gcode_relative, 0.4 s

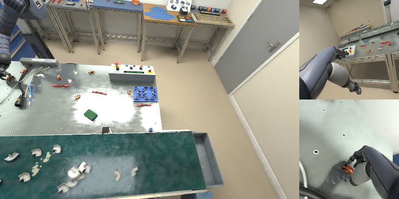R -169 -566 18, 0 1 -100, -97 -23 -1, 19, tips 15 24 124, 15 70 126, 6 44 74, -10 40 66, -22 39 59. L 501 221 328, -11 -57 -82, -37 78 -50, 96, tips 15 12 123, 21 -106 124, 4 -106 125, -13 -107 122, -28 -104 102. Base. Camera 881 -1505 1011, 18 53 -83, 98 -14 13

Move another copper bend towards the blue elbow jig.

T1 G91 G1 X0.0 Y0.1 Z-1.9 A0.0 B0.0 C0.0 S6.8
T1 M100 (thumb) -0.2 5.6 0.0
T1 M100 (index) 0.1 -6.3 0.1
